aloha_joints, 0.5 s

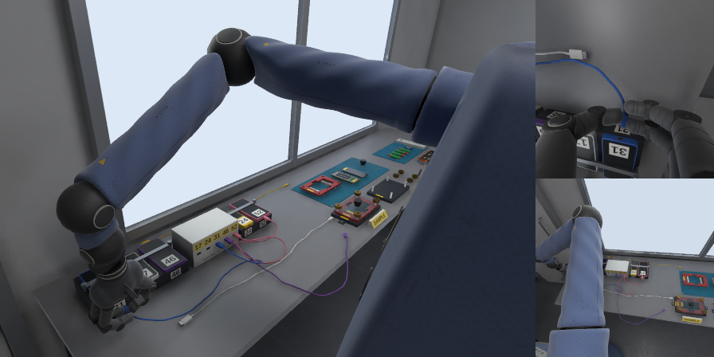R joints 99 -10 -119 95 -71 -3 103, 658 206 53, 21 -17 -96, 0 99 -17, 2, tips 0 -14 159, 15 8 159, -15 13 161. Torso joints 739. Base. Camera 39 439 707, 59 -68 -44, -74 -67 4
[1.736, -0.179, -2.077, 1.655, -1.240, -0.047, 1.795, 0.02, 0.000, -0.014, 0.159, 0.015, 0.008, 0.159, -0.015, 0.013, 0.161, 0.739, 0.000, 0.000, 0.000]

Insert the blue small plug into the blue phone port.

[1.729, -0.177, -2.084, 1.628, -1.234, -0.048, 1.765, 0.00, 0.000, -0.008, 0.156, 0.015, 0.005, 0.157, -0.015, 0.008, 0.158, 0.739, 0.000, 0.000, 0.000]
